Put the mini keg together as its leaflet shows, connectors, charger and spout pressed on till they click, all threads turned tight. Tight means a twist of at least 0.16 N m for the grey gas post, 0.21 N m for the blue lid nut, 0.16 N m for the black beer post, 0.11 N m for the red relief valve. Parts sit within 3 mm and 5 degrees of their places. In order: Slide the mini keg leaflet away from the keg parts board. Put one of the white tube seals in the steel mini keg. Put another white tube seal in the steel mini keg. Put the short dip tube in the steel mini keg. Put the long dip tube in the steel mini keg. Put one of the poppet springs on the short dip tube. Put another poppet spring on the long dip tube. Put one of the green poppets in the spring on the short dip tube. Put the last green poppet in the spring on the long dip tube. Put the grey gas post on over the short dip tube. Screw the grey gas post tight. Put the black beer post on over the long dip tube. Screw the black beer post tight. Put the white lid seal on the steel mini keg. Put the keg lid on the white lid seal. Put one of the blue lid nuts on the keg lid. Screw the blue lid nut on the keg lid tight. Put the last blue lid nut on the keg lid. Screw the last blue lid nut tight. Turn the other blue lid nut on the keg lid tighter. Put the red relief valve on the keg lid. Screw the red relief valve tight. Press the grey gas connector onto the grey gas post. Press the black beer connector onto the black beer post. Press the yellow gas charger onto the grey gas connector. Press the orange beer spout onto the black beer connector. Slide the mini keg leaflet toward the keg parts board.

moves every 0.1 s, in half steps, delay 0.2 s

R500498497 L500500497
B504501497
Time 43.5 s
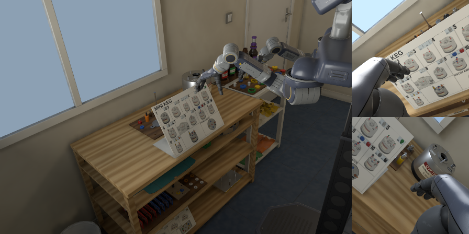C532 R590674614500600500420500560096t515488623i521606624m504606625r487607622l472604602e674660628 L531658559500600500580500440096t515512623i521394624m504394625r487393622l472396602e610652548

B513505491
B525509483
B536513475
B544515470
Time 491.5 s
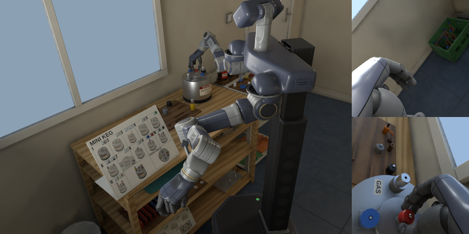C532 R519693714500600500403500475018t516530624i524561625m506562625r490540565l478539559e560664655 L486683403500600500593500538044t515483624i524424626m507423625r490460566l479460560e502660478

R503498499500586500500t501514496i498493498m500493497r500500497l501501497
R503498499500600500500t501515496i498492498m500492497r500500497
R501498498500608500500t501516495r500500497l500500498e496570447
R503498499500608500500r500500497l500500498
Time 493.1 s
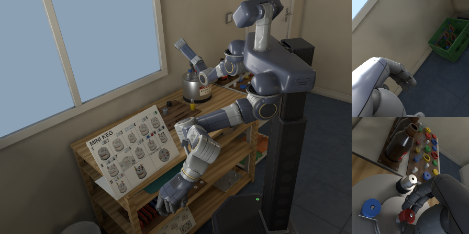C532 R519693714500600500596500529016t515530624i523561625m506562625r490542556l478541551e533671643 L486682403500600500593500537044t515483624i524424626m507423625r490460566l479460560e502660478

R503496497500522500500
hold
hold
R502496496502498501500t501510497i499495498m500495498
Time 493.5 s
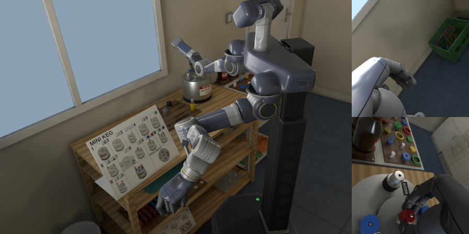C532 R519693714500600500599500512016t515530624i523561625m506562625r490542556l478541551e530662645 L486682403500600500593500538044t515483624i524424626m507423625r490460566l479460560e502660478

R502496496502496501500t500502500i500499500m500499500
R502496496500492500500t500499500i500501500m500501500
R503496497500486500500t500498500i500502500m500502500
R503498497500456500500t500497500i500503500m500504500
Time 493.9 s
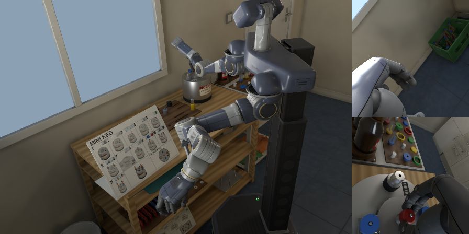C532 R519693714500600500599500517020t515528624i524562625m506563625r490542556l478541551e530664645 L486682403500600500593500538044t515483624i524424626m507423625r490460566l479460560e502660478

R503498497500426500500t500495500i500506500m500505500r500499502l500499501
R503500497500406500500t500495500i500506500m500505500r500497503e550584472
R503498499500396500500t500498500r500498506l501498505
R503498499500392500500l501499504
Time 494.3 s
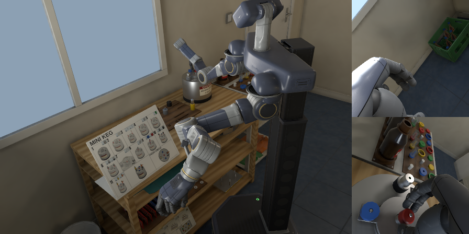C532 R519693714500600500573500568031t515523624i524569625m506569625r490540558l478540552e537678640 L486682403500600500593500538044t515483624i524424626m507423625r490460566l479460560e502660478

R501498498500390500500r500500503
R502498496500390500500r500500502l500500502e557538486
R503498497500390500500r500500502
R503498499499390502500r500500502l500500502
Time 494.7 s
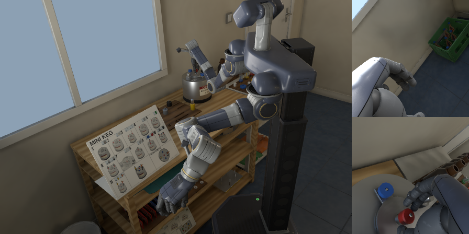C532 R519693714501600500499500600031t515524624i524569625m506570625r490540563l478539556e550689636 L486683403500600500593500538044t515483624i524424626m507423625r490460566l479460560e502660478

R503498499499390502500r500500502
R504498500499390502500r500500502l500500502
R502498501499390502500
R502498501499390502500
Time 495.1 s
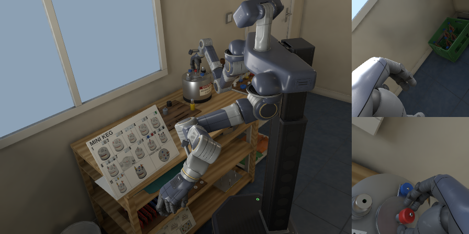C532 R519693714501600500433501574031t515524624i524569625m506570625r490540565l478539558e558688639 L486682403500600500593500538044t515483624i524424626m507423625r490460566l479460560e502660478

R503498499499390502500l501500501
R503496497499396502500
R503496497499408502500
R502496496499420502500
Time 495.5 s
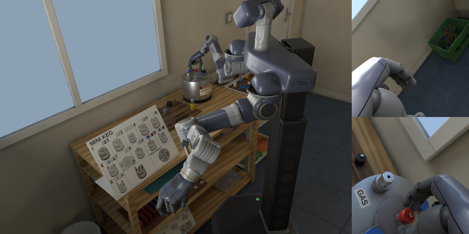C532 R519693714501600500400501502031t515524624i524569625m506570625r490540566l479539559e561674650 L486682403500600500593500538044t515483624i524424626m507423625r490460566l479460560e502660478

R502496496499450502500
R502496496502482501500
hold
R503498499500500500500
